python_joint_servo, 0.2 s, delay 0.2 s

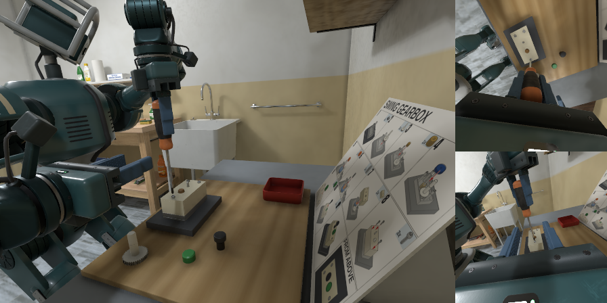R joints 69 87 -79 104 1 63 -100, 411 -261 1050, 17 98 0, 98 -17 -1, 46. L joints 113 -16 -84 56 107 -103 -62, 420 -146 1088, 1 2 -100, 69 -72 0, 29. Torso joints 336. Base. Camera 641 -580 1159, -20 94 -26, 98 20 -6
right.servo_j([1.197, 1.512, -1.373, 1.818, 0.022, 1.092, -1.746])
right.gripper.move(0.046)
left.servo_j([1.969, -0.271, -1.459, 0.969, 1.872, -1.796, -1.081])
left.gripper.move(0.029)
torso.move(0.336)
base.move(0.000, 0.000, 0.000)

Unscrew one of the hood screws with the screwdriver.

right.servo_j([1.197, 1.511, -1.374, 1.818, 0.022, 1.092, -1.748])
left.servo_j([1.925, -0.265, -1.394, 0.985, 1.804, -1.811, -1.982])
left.gripper.move(0.001)
